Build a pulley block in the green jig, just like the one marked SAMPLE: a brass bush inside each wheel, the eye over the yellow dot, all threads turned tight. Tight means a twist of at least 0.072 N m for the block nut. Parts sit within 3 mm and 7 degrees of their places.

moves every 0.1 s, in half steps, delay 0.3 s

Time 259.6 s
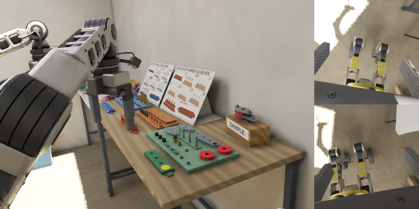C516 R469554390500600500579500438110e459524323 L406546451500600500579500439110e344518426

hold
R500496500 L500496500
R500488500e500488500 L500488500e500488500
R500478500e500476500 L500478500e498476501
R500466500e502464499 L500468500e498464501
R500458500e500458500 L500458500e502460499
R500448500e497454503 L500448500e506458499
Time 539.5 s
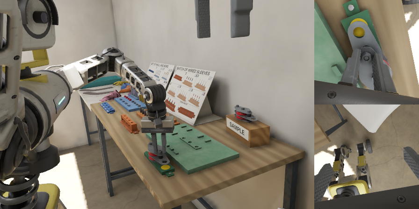C516 R523506340500600500518500402110e471477297 L495605450500600500400500508020e453523502

L500500500500508500500
L500500500500548500500e503492497
L500500500500592500500
L500500500501614502500
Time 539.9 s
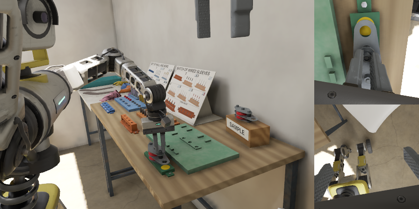C516 R523506339500600500518500402110e471477297 L495605450500600500401500488012e453523502

L500500500501618502500
L500500500498618501500e498498501
L500500500498618501500
L500500500500618500500
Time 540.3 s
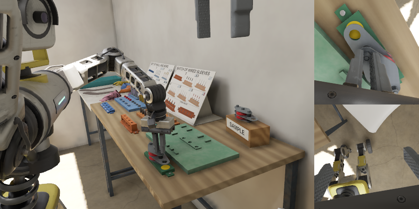C516 R523506340500600500518500402110e471477297 L495605450500600501414500552012e453523502

L500500500500620500500e500500500
L500500500498620501500
L500500500498618501500e501496497
L500500500500618500500
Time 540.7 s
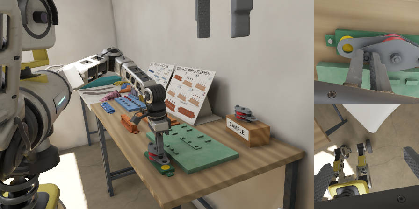C516 R523506340500600500518500402110e471477297 L495605450500600500484500599012e453523502

L499500498500618500500
L499500498500618500500e500496500
L500500500501618502500
L500500500501620502500
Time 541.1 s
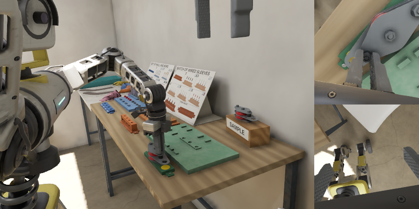C516 R523506339500600500518500402110e471477297 L495606450500600500566500575012e453522502

L500500500499618503500
L500500500498618501500e498498501
L500500500498618501500
L499500498500620500500
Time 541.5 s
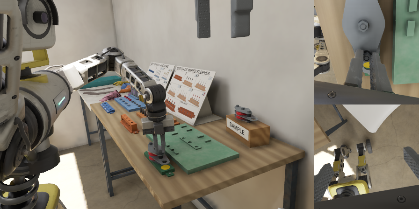C516 R523506339500600500518500402110e471477297 L495606450500600501600500509012e453522502

L499500498501618502500e502498499
L500500500501618502500
L500500500501618502500e502496499
L500500500498618501500
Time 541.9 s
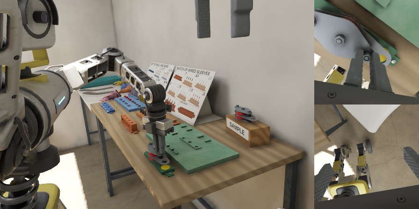C516 R523506340500600500518500402110e471477297 L495606450501600500563500422012e453523502

L500500500498612501500
L498500501500570500500
L500500500500526500500
hold
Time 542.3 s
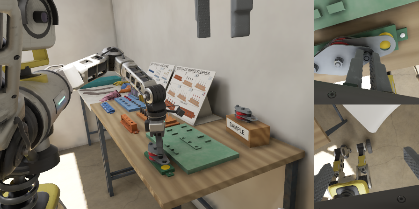C516 R523506340500600500518500402110e471477297 L495606450500600500482500402012e453522502

hold
L500500500500500500510
L500500500500500500508
hold
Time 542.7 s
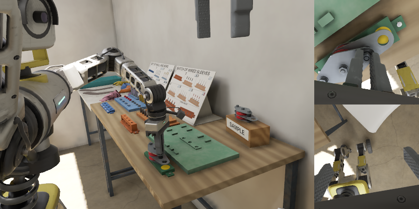C516 R523506340500600500518500402110e471477297 L495606450500600500461500408012e453523502

hold
L500500500500492500500e503492497
L500500500502452499500
L500500500502408499500
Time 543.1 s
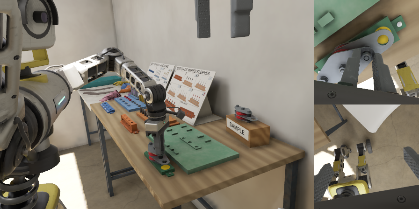C516 R523506339500600500518500402110e471477297 L495606450500600500461500408020e453523502

L498500501500386500500
L498500501500382500500e500498500
L500500500500382500500
L502500499499382498500
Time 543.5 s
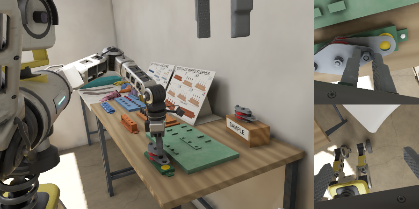C516 R523506339500600500518500402110e471477297 L495606450500600500505500400020e453522502

L500500500499380498500e496500502
L500500500500380500500
L499500498500382500500
L500500500502382499500e502500499
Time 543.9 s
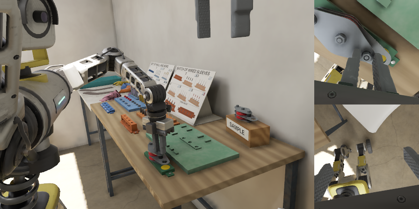C516 R523506339500600500518500402110e471477297 L495606450500600500580500440020e453523502

L500500500502382499500
L500500500500382500500
L500500500499382498500e498498501
L500500500499382498500
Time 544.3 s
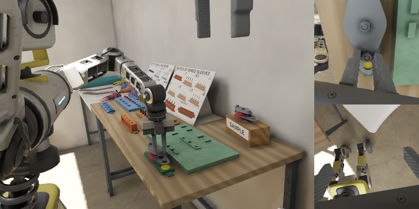C516 R523506340500600500518500402110e471477297 L495606450500600500597500523020e453523502

L499500498500382500500
L500500500500382500500e503500497
L500500500502382499500
L500500500502382499500
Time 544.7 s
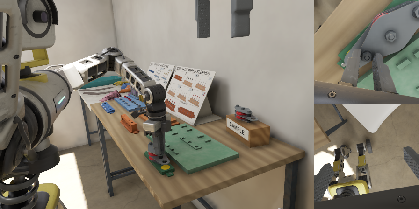C516 R523506340500600500518500402110e471477297 L495606450500600500546500589020e453523502

L500500500500380500500e500500500
L500500500500380500500
L500500500500382500500
L500500500502382499500e502498499
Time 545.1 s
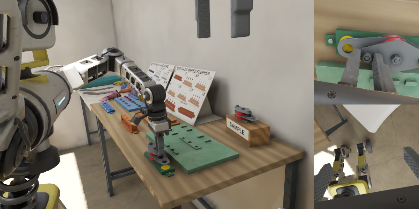C516 R523506339500600500518500402110e471477297 L495606450500600500461500592020e453523502

L501500502502382499500
L500500500499390498480
L500502500500430500500
L500500500500474500500
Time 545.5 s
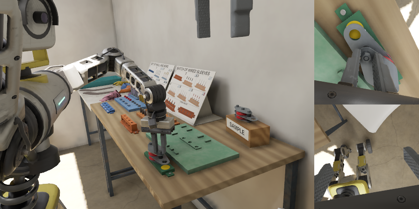C516 R523506340500600500518500402110e471477297 L495606450500600500404500529020e453523502

hold
L500500500500508500500
L500500500500548500500e503494497
L500500500500592500500
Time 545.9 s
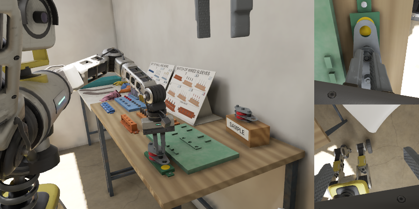C516 R523506339500600500518500402110e471477297 L495606450500600500401500487012e453524502

L500500500500614500500
L500500500500618500500
L500500500501618502500e502494499
L500500500501618502500
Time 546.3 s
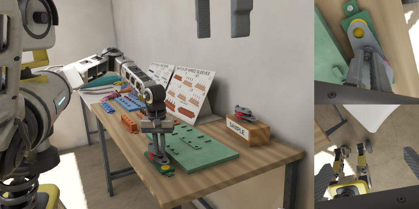C516 R523506339500600500518500402110e471477297 L495606450500600500402500521012e453523502

L500500500500620500500
L500500500498620501500e498500501
L500500500498618501500
L499500498501618502500e504496498
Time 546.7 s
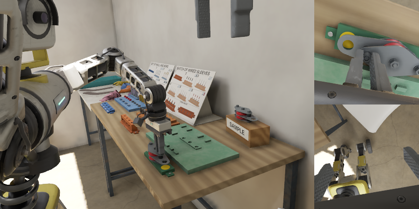C516 R523506339500600500518500402110e471477297 L495606450500600501463500593012e453523502

L499500498500618500500
L500500500500618500500
L500502500498618501500e501496497
L500502500499618503500
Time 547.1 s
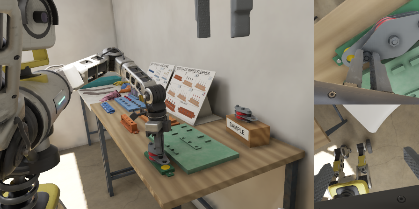C516 R523506340500600500518500402110e471477297 L495606450500600501548499588012e453523502

L499500498501618502500
L499500498500620500500
L500502500498620501500e498496501
L500502500499618503500
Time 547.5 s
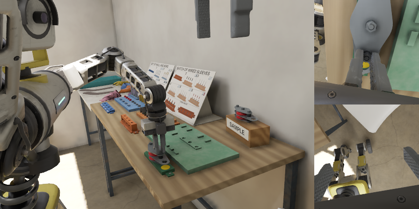C516 R523506339500600500518500402110e471477297 L495606450500600500598500520012e453522502

L500502500501618502500
L500502500500618500500
L498502501498618501500e498500501
L500502500499618503500
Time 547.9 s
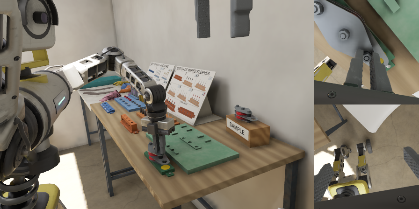C516 R523506339500600500518500402110e471477297 L495606450500600500578500438012e453522502

L500502500501618502500
L500502500500612500500e500498500
L500500500500570500500
L500500500500526500500
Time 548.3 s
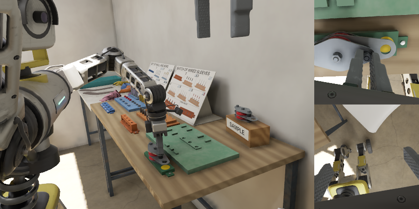C516 R523506340500600500518500402110e471477297 L495606450500600500503500400012e453522502

hold
hold
L500500500500500500510
L500500500500500500508
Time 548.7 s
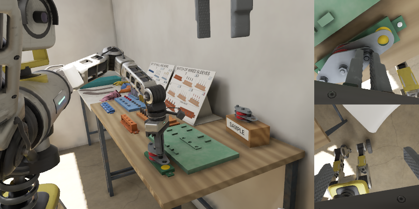C516 R523506340500600500518500402110e471477297 L495606450500600500461500408012e453522502

hold
hold
L500500500500492500500
L500500500500452500500
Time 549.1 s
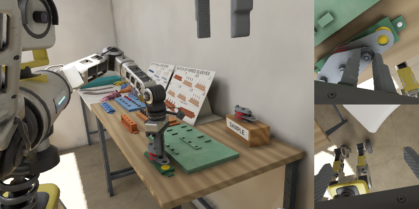C516 R523506339500600500518500402110e471477297 L495606450500600500461500408020e453522502

L498500501500408500500
L500500500500386500500e500498500
L500500500500382500500
L500500500500382500500
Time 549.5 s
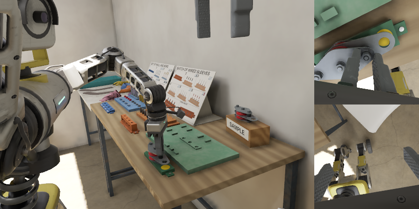C516 R523506339500600500518500402110e471477297 L495606450500600500484500401020e453522502

L500500500500382500500e500500500
L500500500502382499500
L500500500502380499500
L500500500499380498500e501500497
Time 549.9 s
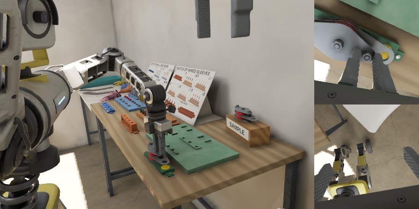C516 R523506339500600500518500402110e471477297 L495606450500600500556500417020e453523502

L500500500499382498500
L499500498500382500500
L500500500500382500500
L500500500502382499500e502498499
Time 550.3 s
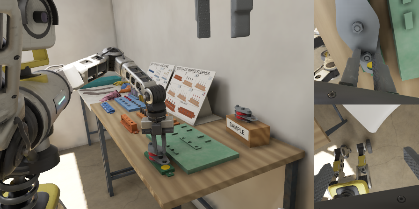C516 R523506340500600500518500402110e471477297 L495606450500600500600500490020e453523502

L500500500502382499500
L500500500500382500500
L500500500499380498500e501500497
L500500500502382499500
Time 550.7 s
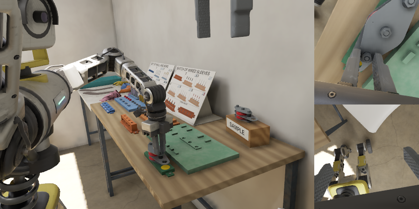C516 R523506340500600500518500402110e471477297 L495606450500600500564500577020e453523502

L502500499502382499500
L500500500500382500500e500500500
L500500500499382498500
L500500500499382498500
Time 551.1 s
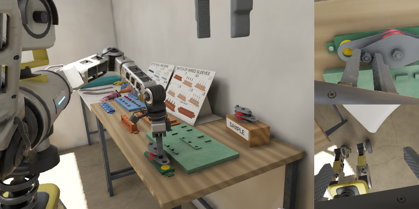C516 R523506339500600500518500402110e471477297 L495606450500600500482499598020e453523502

L500502500500380500500e500500500
L500500500500380500500
L500500500502390499480
L500500500500430500500
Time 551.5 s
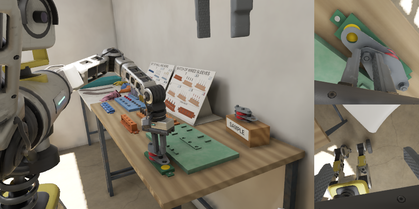C516 R523506339500600500518500402110e471477297 L495606450500600500413500549020e453523502

hold
hold
L500500500500508500500
L500500500500548500500e503494497
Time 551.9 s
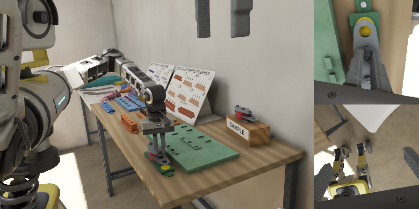C516 R523506339500600500518500402110e471477297 L495606450500600500401500489012e453524502

L500500500500592500500
L500500500500614500500
L500500500500618500500e500498500
L499500498500618500500
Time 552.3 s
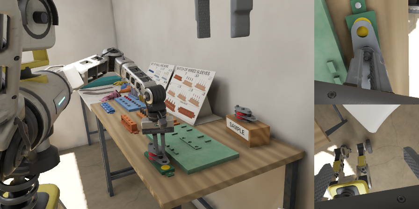C516 R523506340500600500518500402110e471477297 L495606450500600500400500502012e453523502

L499500498501618502500
L500500500501620502500e502498499
L500500500498620501500
L500500500498618501500
